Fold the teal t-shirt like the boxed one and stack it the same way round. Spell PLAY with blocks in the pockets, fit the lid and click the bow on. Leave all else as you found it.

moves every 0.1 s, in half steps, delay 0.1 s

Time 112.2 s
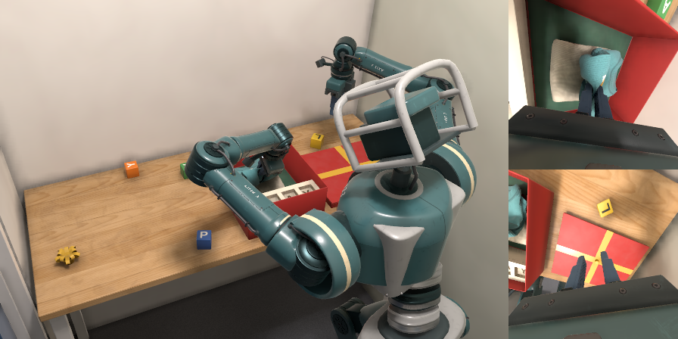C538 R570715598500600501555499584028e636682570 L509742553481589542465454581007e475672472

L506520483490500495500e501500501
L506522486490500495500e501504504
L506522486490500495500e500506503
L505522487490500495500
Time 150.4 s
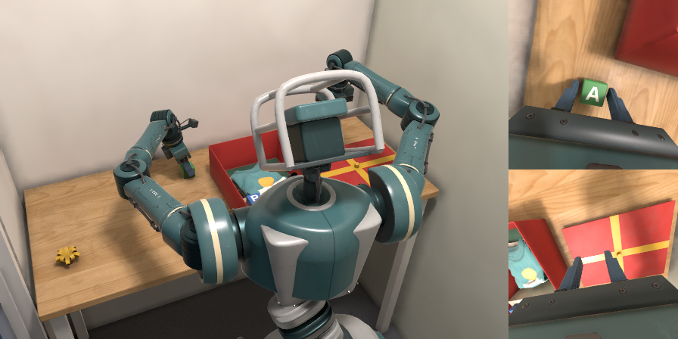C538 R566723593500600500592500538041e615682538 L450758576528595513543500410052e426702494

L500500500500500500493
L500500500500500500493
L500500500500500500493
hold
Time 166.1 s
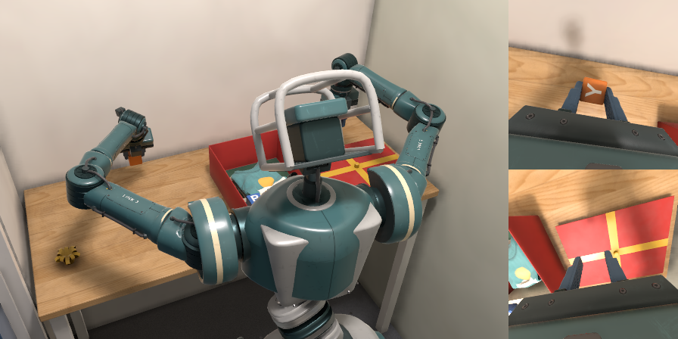C538 R570725591500600500592500538041e619684536 L410737568484586548595500532039e406686468

R517510492 L581446475499530499500
R519510493 L583448474500530500500
R517510492 L584448475500532500500
R517510492 L587454476500532500500e503476494
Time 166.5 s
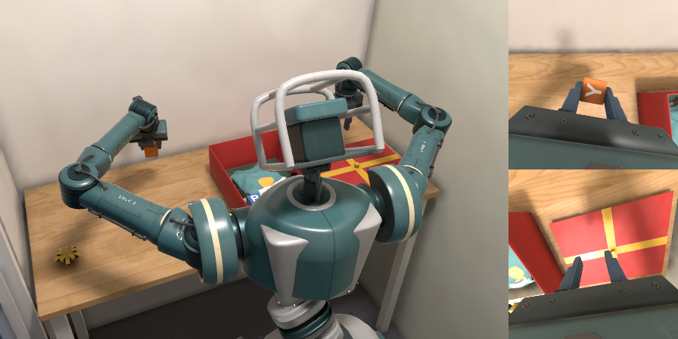C538 R574727589500600500592500538041e623685534 L426725563494586550599500512039e404682464

R517510492 L593464476499534499500
R519512493 L595476476499534499500
R517512492 L600486477500532500500
R519510491 L601496479500532500500
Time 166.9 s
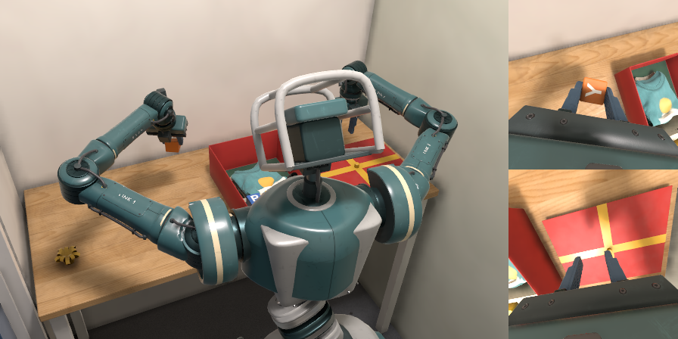C538 R577729587500600500592500538041e627686532 L445717557506586550599499488039e405679464

R519510491 L602498477500532500500
R519510493 L598500479499532499500
R517512492 L601500479499532499500e519486529
R517510492 L601500479500532500500
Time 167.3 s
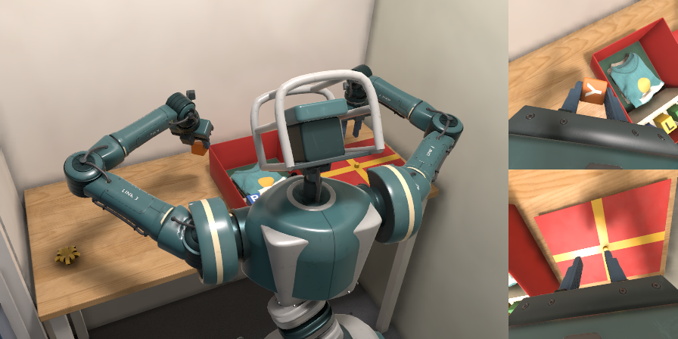C538 R581732585500600500592500538041e630688530 L466716552517586547594500466039e408678469

R517510492 L600500477500530500500
R517510492 L600500477500530500500
R517512492 L600500477500532500500
R517512492 L601498476501532499500
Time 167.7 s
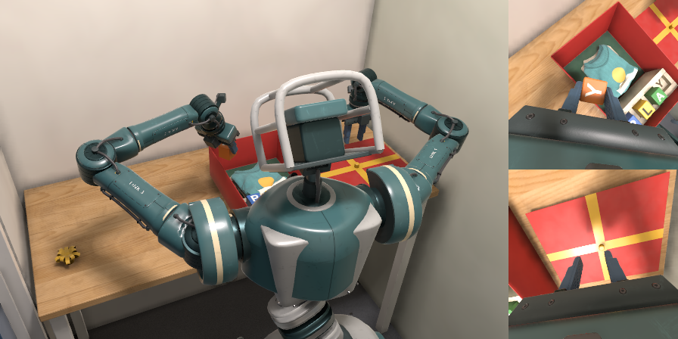C538 R585734584500600500592500538041e633689527 L487717547527587542584500446039e414675477

R519514493 L601500476500532497500
R516514493 L601500476500532500500
R514514495 L600500477500532500500e550490547
R514516495 L601500476500532500500e554488545
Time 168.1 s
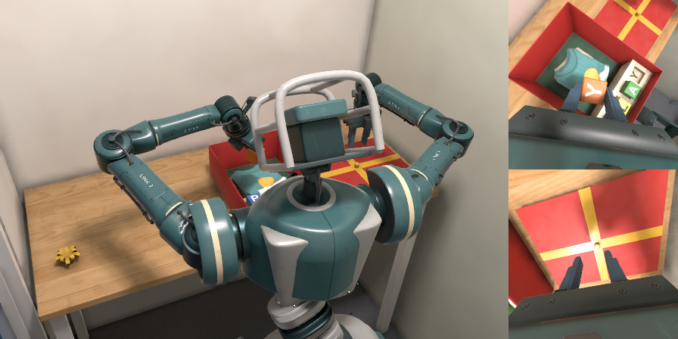C538 R588737582500600500592500538041e636690525 L507717542536586535570500428039e422674486

R511518495 L598500476500532500500
R509520495 L600504474500532500500
R506520497 L595510476499528499500
R504518499 L580524480499522499500
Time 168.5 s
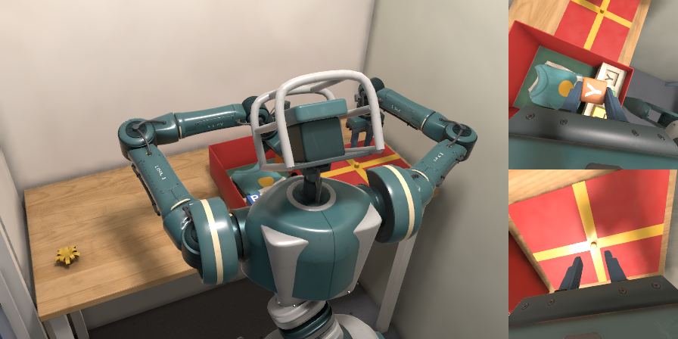C538 R591740581500600500592500538041e638691523 L528717536543587526551500414039e434673496

R501516501 L560538488501514499500
R500514500 L538546491501508499500
R500512500501500499500 L523546495
R500508500 L514536498
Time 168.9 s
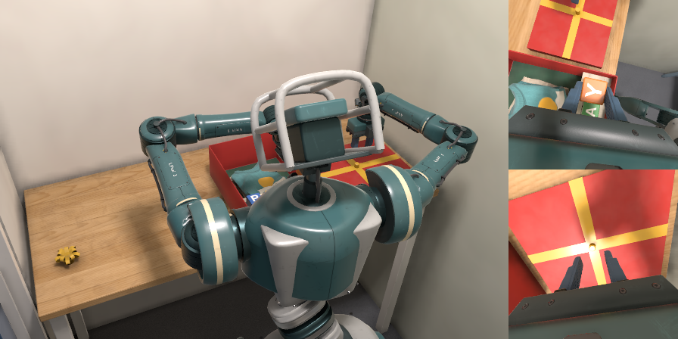C538 R591743581500600500592501538041e639692523 L541723533546586520541499409039e444676502

R500506500 L509528497
L504514499
hold
hold
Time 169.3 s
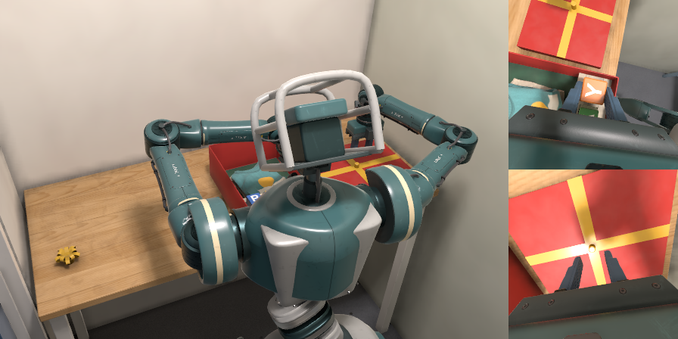C538 R591745581500600500592500538041e639693523 L544730532547586520541499409039e445679504

hold
L500502500
L501506499
L503510497
L503512497
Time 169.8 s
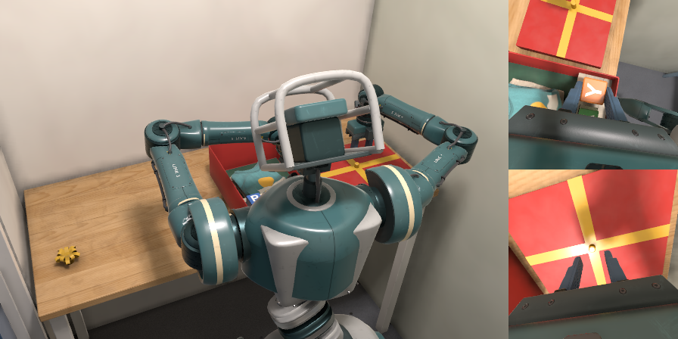C538 R591745581500600500592500538041e639693523 L544731532546586520541499409039e445679504

L501512499
L501512499
L503510497
L501510499
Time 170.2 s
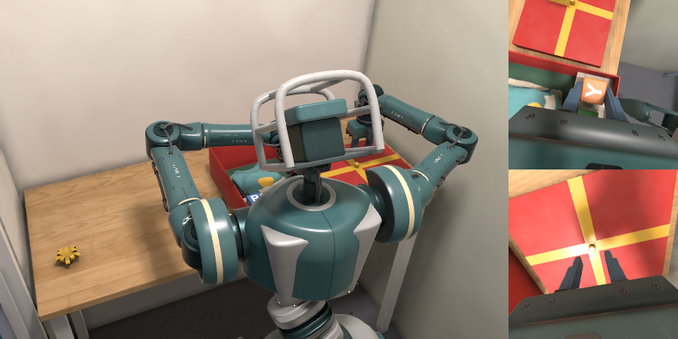C538 R591745581500600500592500538041e639693523 L544733532547586520541499409039e446680504

L500512500
L500512500
L500512500
L500512500
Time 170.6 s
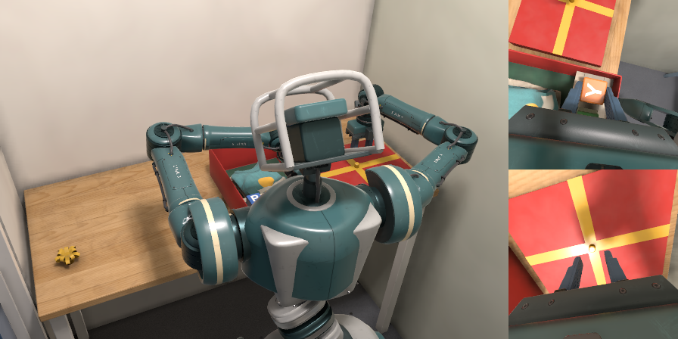C538 R591745581500600500592500538041e639693523 L544735532547586520541499409039e446681505

L500512500
L500500500
hold
hold
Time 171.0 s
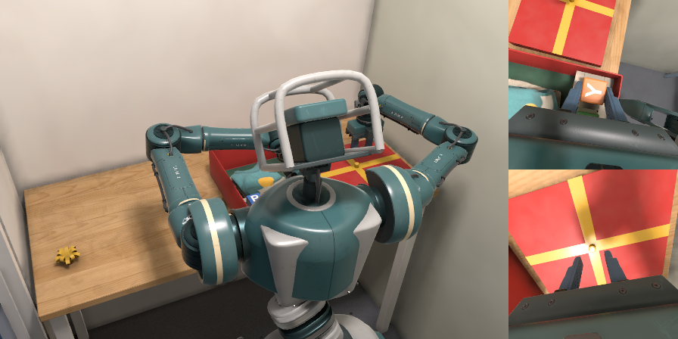C538 R591745581500600500592500538041e639693523 L544736532547586520541499409039e445682505

hold
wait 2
L499500499
hold
L497498497
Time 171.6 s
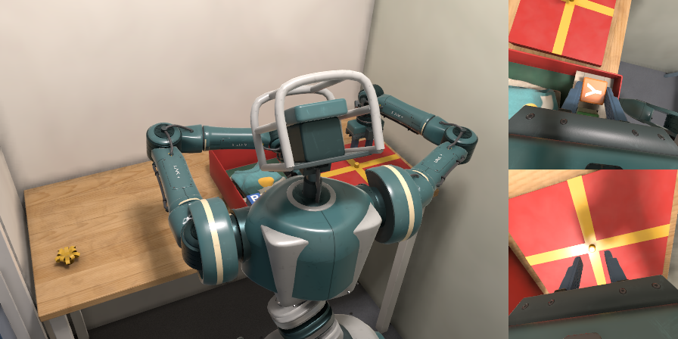C538 R591745581500600500592500538041e639693523 L544736532547586520541499409039e446681505

hold
L499500499
L500506500
L500510500
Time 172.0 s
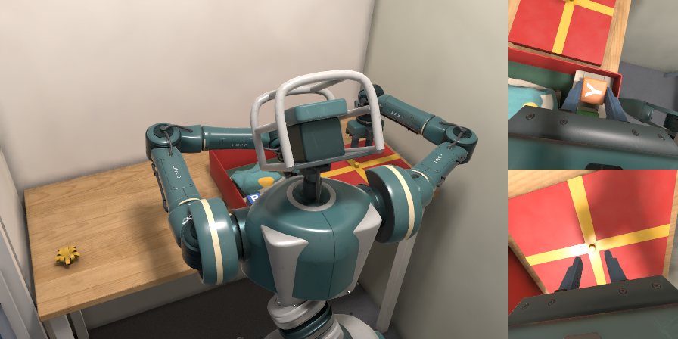C538 R591745581500600500592500538041e639693523 L544736531547586520541499409039e445681504

L500510500
L500508500
L500508500
L500510500
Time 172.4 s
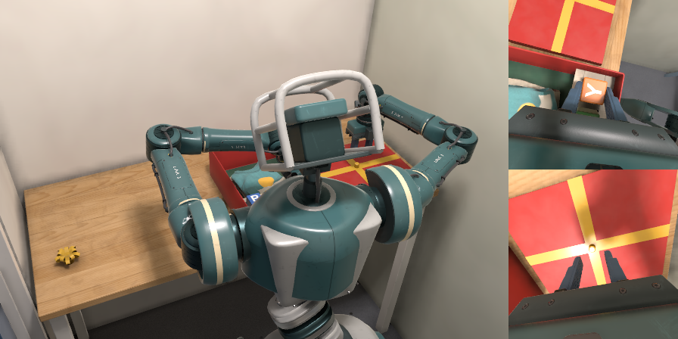C538 R591745581500600500592500538041e639693523 L544738531547586520541499409039e445682505

L500510500
L500510500
L500510500
L500500500
hold
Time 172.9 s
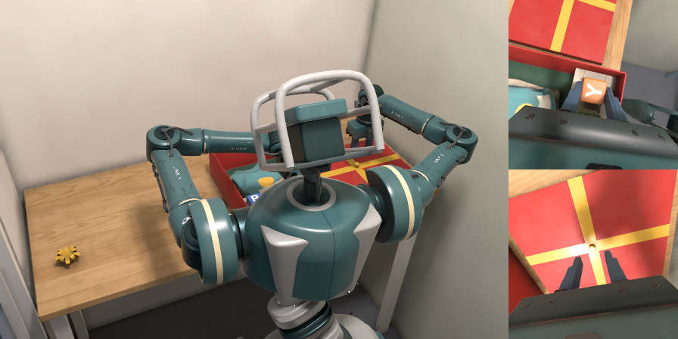C538 R591745581500600500592500538041e639693523 L544739531547586520541499409039e445683505

hold
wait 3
L500500500500500500510
L500500500500500500508
hold
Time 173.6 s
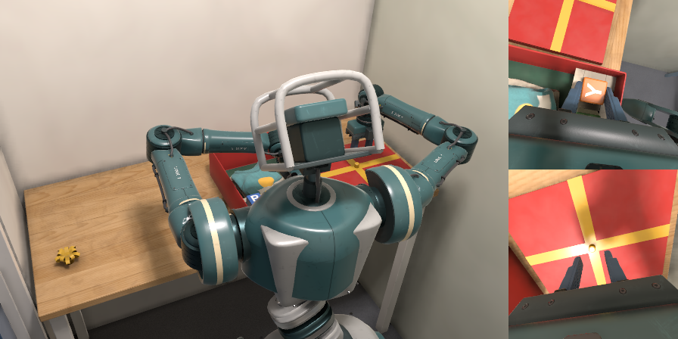C538 R591745581500600500592500538041e639693523 L544739531547586520541499409040e445683505

hold
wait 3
L500492500
L499478499
R500502500 L496460498
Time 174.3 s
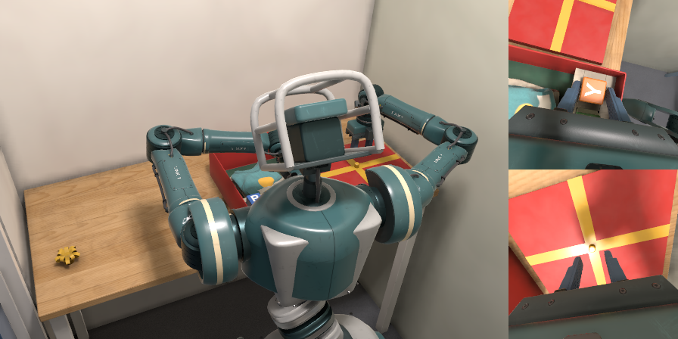C538 R591745581500600500592500538041e639693523 L544739531547586520541499409047e445683505

R500504500 L494444497
R500504500 L482434495
R500506500 L465426495498500504504
R500506500 L439442494497500506500
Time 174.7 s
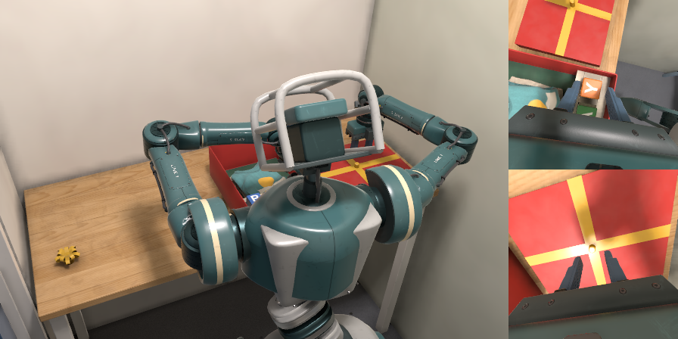C538 R591746581500600500592500538041e639693523 L542728531546586520541499409047e443678503

R500506500500500500497 L417470493497500508506
R500506500 L401494494495500510500
L397500496494500511500
R500506500 L397502496494500511500
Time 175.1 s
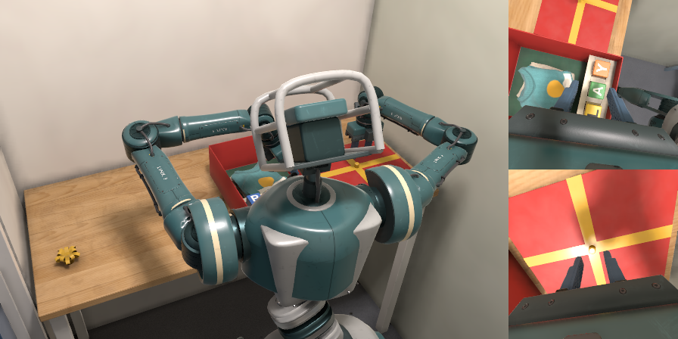C538 R591747581500600500592500538038e639693523 L529721530542589519541500409054e432675496

R500506500 L397502496495500513505e445500450
R499506499 L397502496495500513500e449500449
R500506500 L397500496495500513503e452504449
R500506500 L398502492494500511500e453510448
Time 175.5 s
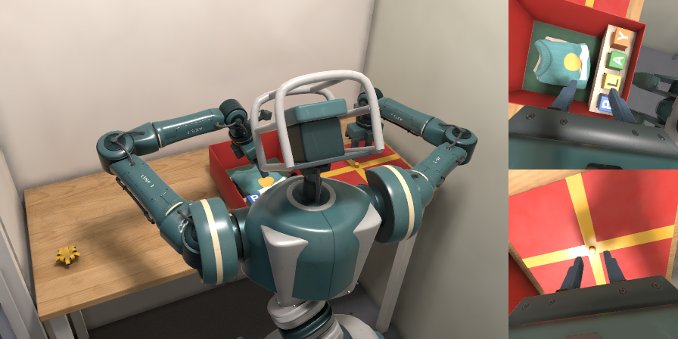C538 R591748581500600500592500538038e639694523 L508721529535592516541500409059e420676486

R500506500 L398502489494500511504e456508445
R500506500 L400504482494500511500e459508442
R500506500 L400504476495500510503
R500504500 L402506472495500510500
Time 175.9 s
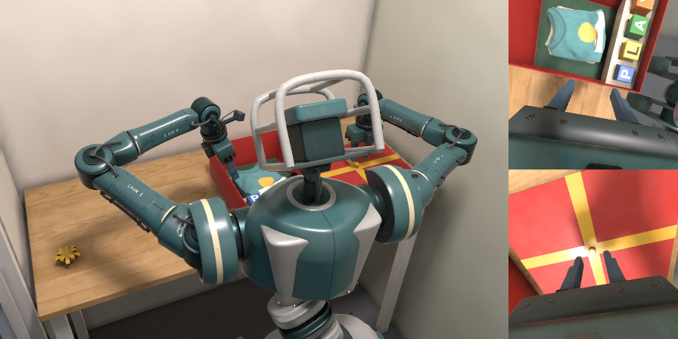C538 R591749581500600500592500538038e639694523 L487721528528595513541500409066e411678474

R500504500 L403506470497500508504
R500506500 L400506470495500510500
R500506500 L400506470494498508504
R500506500 L402504472494498508500
